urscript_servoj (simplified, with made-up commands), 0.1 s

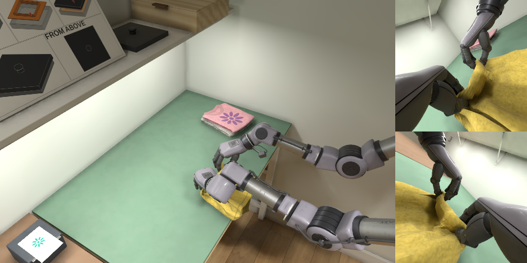R joints 39 -11 60 25 -56 -43, 704 -61 43, 22 19 -96, 73 62 29, 1, tips 16 42 122, 21 58 125, 5 58 125, -11 53 122, -30 54 109. L joints 40 -11 58 26 -56 -44, 705 55 43, 21 -19 -96, -72 64 -29, 2, tips 15 -38 124, 21 -55 126, 5 -55 125, -11 -49 122, -28 -49 109. Torso joints 494. Base. Camera 326 779 938, 40 -68 -61, -86 -51 1
right: servoj([0.6828, -0.1933, 1.0436, 0.4355, -0.9778, -0.7428])
right: rq_move(253)
right: set_thumb([0.016, 0.042, 0.122])
right: set_index([0.021, 0.058, 0.125])
right: set_middle([0.005, 0.058, 0.125])
right: set_ring([-0.011, 0.053, 0.122])
right: set_little([-0.030, 0.054, 0.109])
left: servoj([0.7018, -0.1952, 1.0116, 0.4530, -0.9804, -0.7662])
left: rq_move(250)
left: set_thumb([0.015, -0.038, 0.124])
left: set_index([0.021, -0.055, 0.126])
left: set_middle([0.005, -0.055, 0.125])
left: set_ring([-0.011, -0.049, 0.122])
left: set_little([-0.028, -0.049, 0.109])
set_torso([0.494])
set_base([0.000, 0.000, 0.0000])

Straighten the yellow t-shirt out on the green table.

right: servoj([0.6992, -0.2004, 1.0072, 0.4036, -0.9701, -0.7267])
right: rq_move(255)
right: set_thumb([0.019, 0.064, 0.112])
right: set_index([0.020, 0.042, 0.118])
right: set_middle([0.005, 0.051, 0.121])
right: set_little([-0.030, 0.055, 0.109])
left: servoj([0.7089, -0.2012, 0.9887, 0.4252, -0.9683, -0.7572])
left: rq_move(255)
left: set_thumb([0.018, -0.067, 0.111])
left: set_index([0.020, -0.039, 0.119])
left: set_middle([0.005, -0.046, 0.122])
left: set_ring([-0.011, -0.048, 0.122])
left: set_little([-0.029, -0.049, 0.109])
